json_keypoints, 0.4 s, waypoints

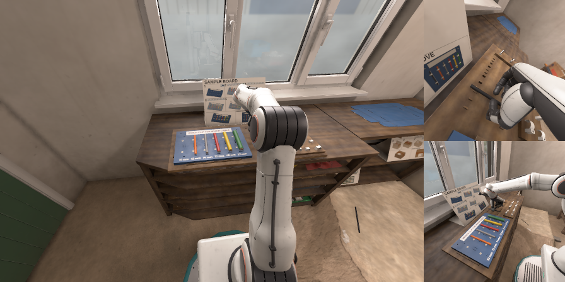R 676 -219 29, 0 -1 -100, 0 -100 1, 3, tips 25 49 154, 25 85 156, 9 61 104, -14 57 92, -30 56 83. Base. Head -7 42. Camera 25 146 578, 74 -9 -67, -12 -99 0
{"arm": {"points": [676.2, -218.2, 148.7, 675.7, -207.2, 28.7, 675.8, -230.4, 28.8], "thumb": [24.6, 48.8, 154.3], "index": [25.5, 85.2, 155.9], "middle": [9.1, 61.3, 104.1], "ring": [-14.0, 57.0, 92.5], "little": [-30.1, 55.6, 83.3]}, "base": [0.0, 0.0, 0.000], "head": [-0.122, 0.733]}

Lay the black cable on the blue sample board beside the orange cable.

{"arm": {"points": [676.1, -217.9, 140.8, 675.6, -206.4, 20.7, 675.7, -231.0, 20.8], "thumb": [24.6, 47.8, 154.3], "index": [25.5, 85.2, 156.9], "middle": [9.1, 62.3, 105.1], "ring": [-14.0, 56.9, 93.5], "little": [-30.1, 55.6, 84.3]}, "base": [0.2, 0.1, 0.000], "head": [-0.122, 0.732]}
